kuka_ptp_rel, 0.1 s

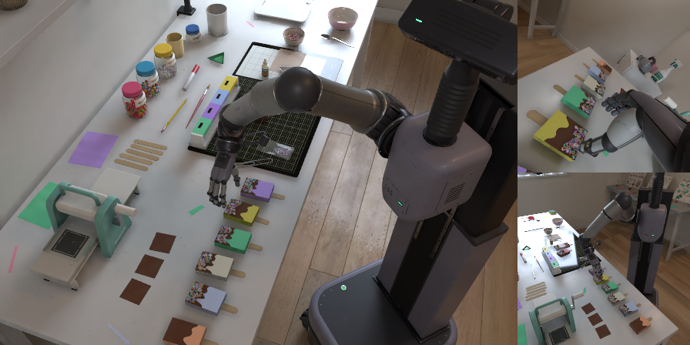R joints 129 -3 -44 113 -90 72 48, 426 -268 96, -6 16 -99, 80 60 5, 68, tips 13 -1 104, 18 80 105, 3 80 105, -10 80 102. Torso joints 690. Base. Camera 712 510 1122, -28 -59 -75, -90 43 -1

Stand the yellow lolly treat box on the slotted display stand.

PTP_REL {A1 -0.59, A2 0.42, A3 -0.10, A4 -0.97, A5 -1.22, A6 0.77, A7 0.86}
GRIP(67.7)
